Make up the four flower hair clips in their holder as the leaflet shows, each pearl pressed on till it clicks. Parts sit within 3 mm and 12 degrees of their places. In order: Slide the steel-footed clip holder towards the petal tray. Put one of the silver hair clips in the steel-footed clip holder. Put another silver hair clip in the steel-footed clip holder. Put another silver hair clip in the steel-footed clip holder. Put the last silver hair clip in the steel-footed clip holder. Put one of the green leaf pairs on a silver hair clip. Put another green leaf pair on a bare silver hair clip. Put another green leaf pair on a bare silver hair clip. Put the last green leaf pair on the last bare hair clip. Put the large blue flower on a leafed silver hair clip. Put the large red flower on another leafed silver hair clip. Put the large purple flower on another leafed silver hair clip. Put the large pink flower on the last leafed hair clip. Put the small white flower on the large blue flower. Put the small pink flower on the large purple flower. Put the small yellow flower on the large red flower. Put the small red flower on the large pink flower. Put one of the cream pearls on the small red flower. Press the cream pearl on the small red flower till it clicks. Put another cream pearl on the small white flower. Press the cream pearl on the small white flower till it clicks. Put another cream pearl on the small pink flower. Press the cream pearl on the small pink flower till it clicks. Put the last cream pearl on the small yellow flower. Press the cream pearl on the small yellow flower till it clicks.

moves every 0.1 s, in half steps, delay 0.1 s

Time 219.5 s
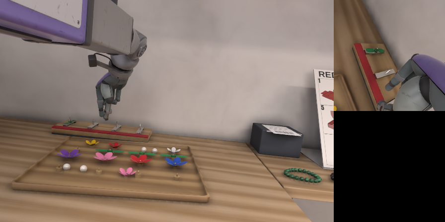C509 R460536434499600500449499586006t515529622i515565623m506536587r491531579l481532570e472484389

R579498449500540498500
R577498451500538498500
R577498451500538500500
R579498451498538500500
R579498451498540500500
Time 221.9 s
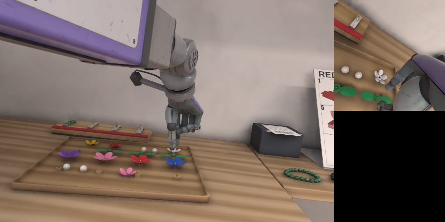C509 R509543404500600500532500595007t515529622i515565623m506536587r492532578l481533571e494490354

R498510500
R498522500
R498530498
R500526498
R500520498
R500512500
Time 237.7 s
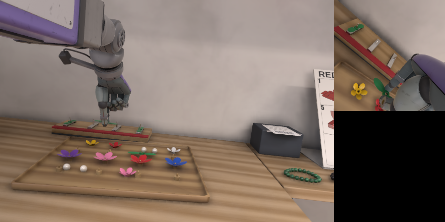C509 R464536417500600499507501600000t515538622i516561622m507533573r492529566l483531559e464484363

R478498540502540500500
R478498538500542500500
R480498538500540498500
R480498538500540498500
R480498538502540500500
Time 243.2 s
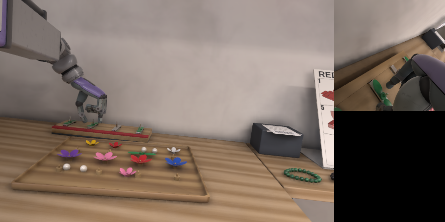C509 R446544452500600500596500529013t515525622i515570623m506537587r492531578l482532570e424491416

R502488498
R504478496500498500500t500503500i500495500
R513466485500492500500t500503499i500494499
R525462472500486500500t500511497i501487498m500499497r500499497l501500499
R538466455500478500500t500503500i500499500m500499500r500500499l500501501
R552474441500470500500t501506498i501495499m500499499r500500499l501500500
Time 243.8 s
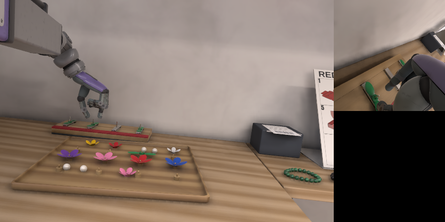C509 R448539450500600500594500534005t515530621i516563622m506536586r492531578l482532570e426487412

R563486431500464500500t499497502i499505501m500500501r500500501l500500501
R565494426500460500500t499497501l500500501
R567498424500460500500
R567498424502460502500
R569498424502460502500
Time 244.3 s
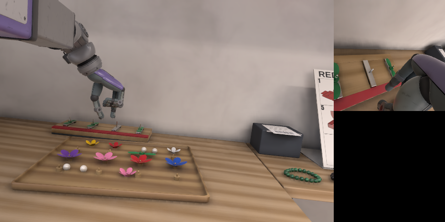C509 R462535434501600499580500560006t515530622i515565623m506536586r492531578l482532570e443484389

R569498424500460500500
R569498424500460500500
R567500426500460500500
R563504428500462500500
R558508433500464500500
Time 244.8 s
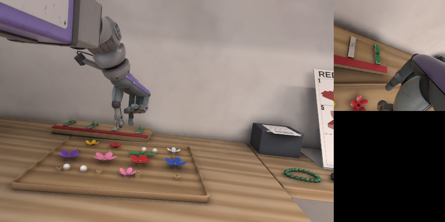C509 R477536418500600500557500582006t515530622i515565623m506536586r492531578l482532570e463484365

R549518446500470500500
R538528459500478500500
R523530474500486500500
R511524485
R505514494
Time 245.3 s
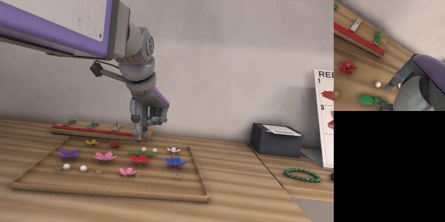C509 R489541404500600500533500594006t515530622i515565623m506536586r492531578l482532570e477488352

hold
hold
hold
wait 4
R500512500500498500500
R500524500
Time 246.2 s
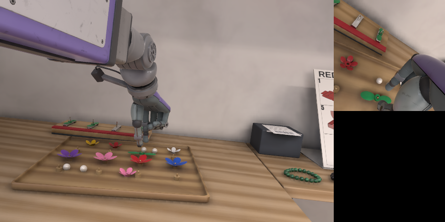C509 R490543403500600500533500594006t515530622i515565623m506536586r492531578l482532570e477490352

R500530500
R500528498
R500520498
R500514498
hold
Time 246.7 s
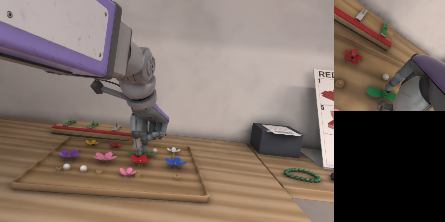C509 R490549403500600500532500595006t515530622i515565623m506536586r492531578l482532570e477495352

R500504500
hold
Rt500503500i500496499
Rt500505500i501495499
Ri500498500
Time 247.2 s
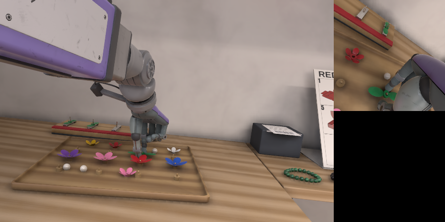C509 R490550404500600500532500595004t515531622i516563622m506536586r492531578l482532570e477496352

Rt500504500i500502500
Rt500504500i499507501
hold
Ri500502500
Rt501503499i501492499m500500499r500500498l501500499
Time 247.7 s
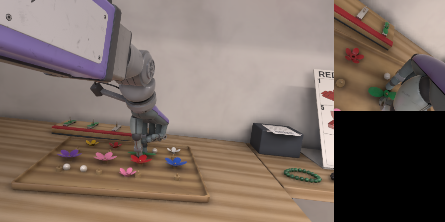C509 R490550404500600500532500595000t515536622i515568623m506536586r492531578l482532570e477496352

Rt501505497i502489498m500498496r500499496l502499496
Rt501505498m500498496r500499496
Rm500498496r500499496l502499496
Ri500496499m501498496r500499496l501499496
Rm501499496r500499496l501499496
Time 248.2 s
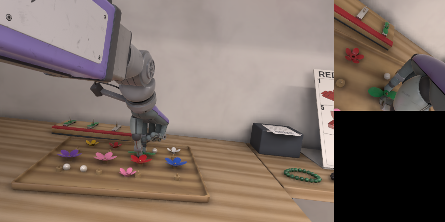C509 R490550404500600500532500595000t515538621i517561622m506534582r492530574l483531565e477496352

Rm500499496r500499496l501500497
Rm500499496r500499496l501500498
Rm500499496r500499496l500501498
hold
Rm500500497r500500497l500501499
R500494498
R500490498
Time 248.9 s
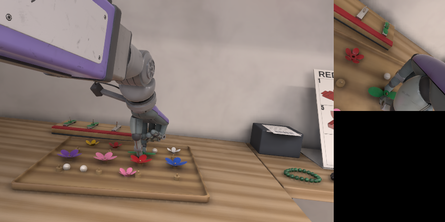C509 R490550404500600500532500595000t515538621i516561622m507532575r492528568l483531560e477496352

R500486498m500500499r500500497
R502482498
R500472500
R500462504498496500500
R493454513500488500500
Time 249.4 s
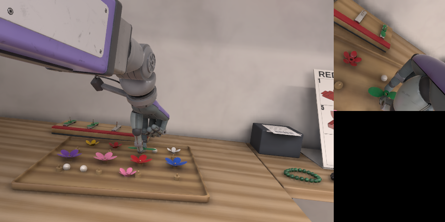C509 R490547404500600500532500595000t515538621i516561622m507532573r492529566l483531559e477493352

R488452525500478500500
R483460535500468502500
R480470542500462502500
R478484544500460502500
R478492546502460500500
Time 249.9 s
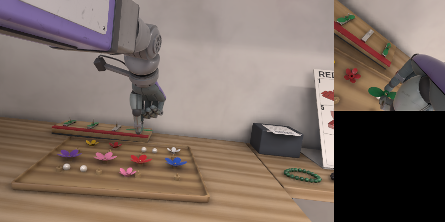C509 R486537410500600499512501599000t515538621i516561622m507532573r492529566l483531559e479485358

R478496544502460500500
R478496546502458502500
R478498546500458502500
R478500546500460502500
R478500544500460500500
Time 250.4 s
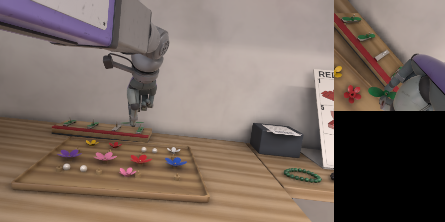C509 R481536421500600500480500598000t515538621i516561622m507532573r492529566l483531559e483484372

R478498544502460500500
R478498546502458502500
R478498544500460502500
R478498544500460502500
R478498544500460500500
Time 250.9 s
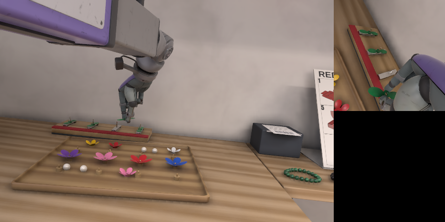C509 R474536434500600500445500583000t515538621i516561622m507532573r492529566l483531559e486484388

R478498546500458500500
R476500544500460502500
R478504542500462502500
R480506538502466502500
R485508533502470500500
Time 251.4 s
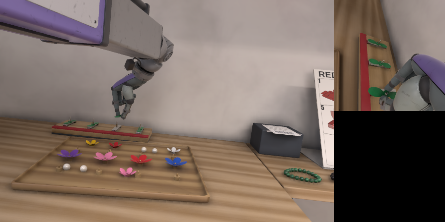C509 R469536445500600499420500560000t515538621i516561622m507532573r492529566l483531559e487485407

R488510525500476500500
R491512515500484500500
R495512510500492502500
R498506502500496502500
hold
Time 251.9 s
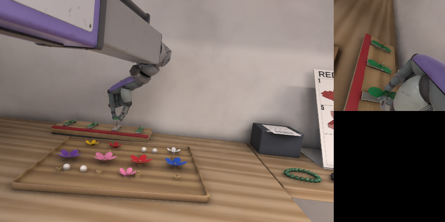C509 R465540451500600500410500544000t515538621i516561622m507532573r492529566l483531559e487488418

hold
hold
R502502498500502500500
R502504500
R502506498500502500500
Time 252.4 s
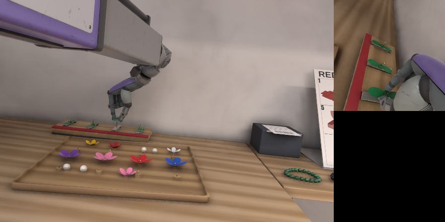C509 R465540451499600499410500544000t515538621i516561622m507532573r492529566l483531559e487488418

R502508498
R500512498
R500514498
R500514498
R502510498
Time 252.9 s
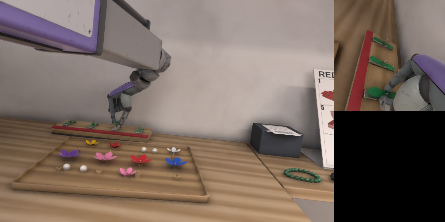C509 R465544451499600499410500544000t515538621i516561622m507532573r492529566l483531559e487491418

R502506498
R500502498i500497500
R500500498t500501500i500499500r500500499
Rt500499500i500500499r500500501l500500501
Rr499500500l500500499
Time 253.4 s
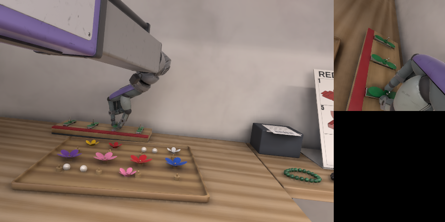C509 R466545451499600499410500544000t515537621i516562622m507532573r492529566l483531559e487493418

Rt500499500i500501500r500500499l501500500
Rt500499500r500500499l501500500
Rt500497500i500503500
Rt500493500i500507500m500501503r500500503l500500502
Rt500490500i500508500m500502507l500499505
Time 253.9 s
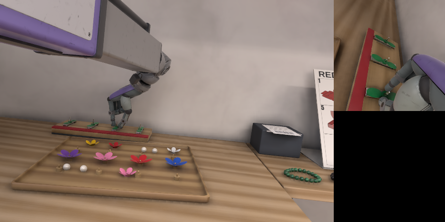C509 R466545451499600499410500544000t515534621i516564623m507532573r492529567l483531559e487493418

Rm500501505r499500503l499501508
Ri499503500m500501503r499500503l499501506
Rm499501503r499501503
Rt500499501i499500501r500501503l500501502
Rm500501503r500501503l501501502
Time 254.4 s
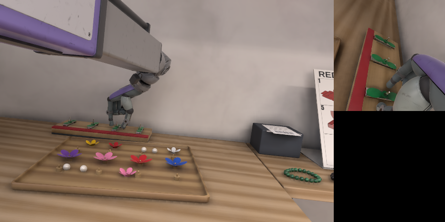C509 R466545451499600499410500544013t515525621i515572623m506534581r492529573l482531566e487493418

Ri500499500m500501503r500501503l501501502
Rm500501503l500501502
Rm500501503r500501502l500500502
hold
R500494498m500500502
R500488498l500500501
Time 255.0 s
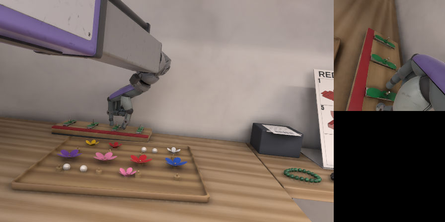C509 R466545451499600499410500544013t515525622i515570623m507536586r492531578l482532569e487493418

R502478496m500500501l500500502
R505468494
R509462487
R514464479500502500500
R516472475
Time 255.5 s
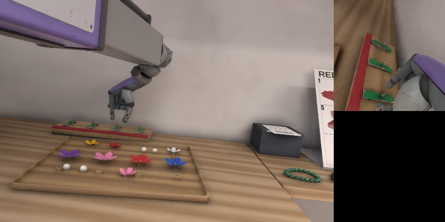C509 R467539450499600500410500544013t515525622i515570623m507536587r492531578l482532571e487488417

R514482479
R509490487
hold
R502498496
hold
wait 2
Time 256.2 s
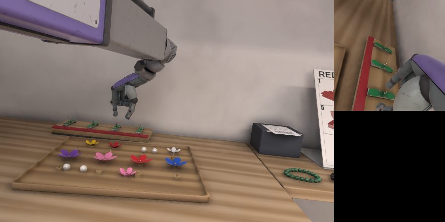C509 R469536447499600499411500545013t515525622i515570623m507536587r492531578l482532571e490485413

Rt500496501i501505501m499502504
Rt500486502i502516500m498513519
Rt500474501i504524498m498539533
Rt500472499i507526496m500559529
Rt500479498m500547515
Ri504509498m502528502
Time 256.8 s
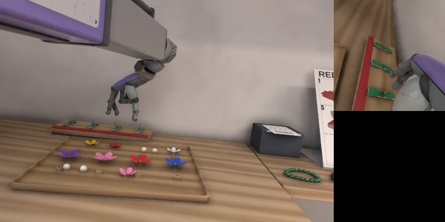C509 R469536447499600499411500545080t515497624i521599621m504585623r492531578l482532571e489485413

Rt500496499m502514499
hold
Rt500501499i500498500m501497500
R505494492502502500500t500505500i500495502m500491501
R512494483t500508500i500493502m500488500
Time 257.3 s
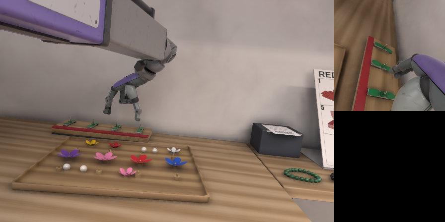C509 R469536447499600499411500545093t515491622i523602619m507601623r492531578l482532571e489485413

R521494468t500510500i500492502m500489500
R530494455500502502500t500511500i500492502m500489500
R544496438502504502500t500511500i500493502m500489500
R555496425502506502500t500511500i500492501m500494500
R560498413502506502500t500509500i500491501m500495500
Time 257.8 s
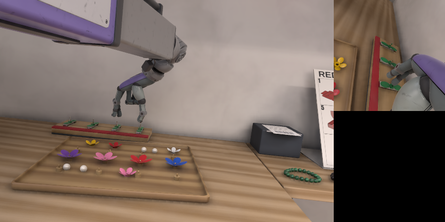C509 R475535438499600501412498547068t515505622i523591622m507585623r492531578l482532571e495484404

R565498406500506502500t500507500i500495500m500496500
R569500402500506502500t500505500i500496500
R570498400500506502500t500499500i500497500
R570498400502506502500t500499500i500496500
R569498402502506502500t500501500
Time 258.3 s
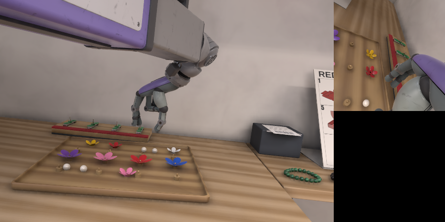C509 R492535413496600502415496552050t515515622i523581623m507579623r492531578l482532571e508485381

R567502408t500507499i500498500m500496499r500500499l501500499
R560508415500504500500t500500499i501500500m500500499r499500500l501500500
R549516430500504500500t500501500i500499500m500499500
R537524449t501508499i500495500m500496500r500499497l501500498
R521526470498502500500t501517496i499491499m499491498r501499496l502499496
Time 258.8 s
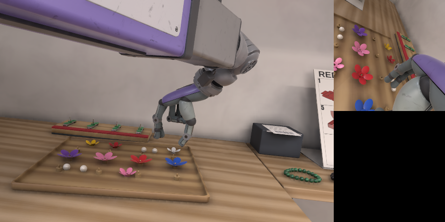C509 R507538393495600505417493556045t515517622i524579623m507577623r491531578l482532570e519487359

R511522485t500497500i500501500m500503500r500501500l500501501
R505512494m500506501r500501502
Rl500501502
Rl500500501
hold
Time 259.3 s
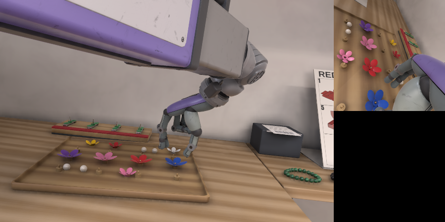C509 R509542390495600504418494556046t515517622i523578623m506578623r492532578l482532570e522491355

hold
R500510498
R500522498500498502500
R500528500
R500526500500500500500
R500520500
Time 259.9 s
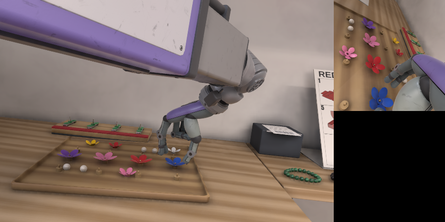C509 R509546390494600504417493556047t515517622i523578623m506578623r492531578l482532570e522494356

R500514498
R500506498
R500502498
hold
Rt500504500i500496500m500496500
Rt500505500i500495500m500495500
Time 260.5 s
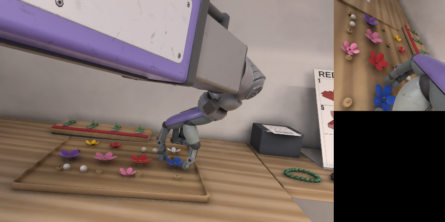C509 R509549390495600504417494556047t515517622i523578623m506578623r492531578l482532570e522497356

hold
Rt500501500i500499500m500500499r500500499l501500500
Rm500501500r500499498l501500499
hold
Ri500499500m500499500r500499498
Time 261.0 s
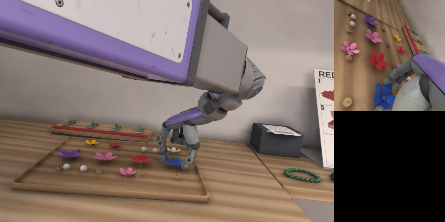C509 R509549390495600504417494556040t515520622i524574623m506575623r492531578l482532570e522497356

Rt500502500
Rl501500500
hold
hold
R500496500
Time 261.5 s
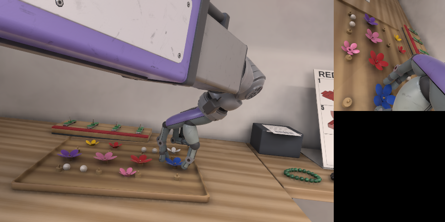C509 R509549390495600504417494556039t515520622i524574623m506575623r492531577l482532569e522497356

R500490500
R498486498
R498484498
R498478500
R498468504
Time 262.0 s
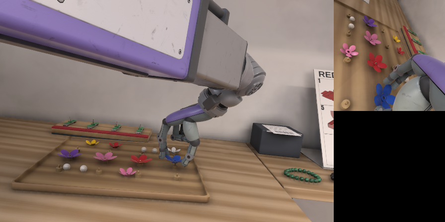C509 R509547390495600504417494556039t515520622i524574623m506574623r492531577l482532569e522495356

R489456515500498500500
R477450530500496500500
R461458553500494500500
R447470571500492502500
R440486583500490502500
